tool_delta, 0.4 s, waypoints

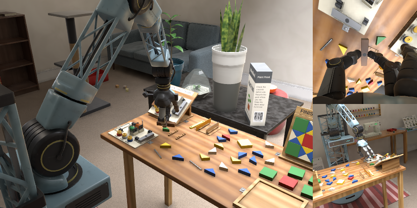R 31 656 1251, 4 99 11, 30 -11 95, 16, tips 0 -22 176, 30 105 171, 0 17 178, -30 106 171. Base. Camera 754, -1 41 91, 100 2 0

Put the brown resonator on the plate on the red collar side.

R616514495500507442486t500504499i500500500m500493498r500501499 B500500500
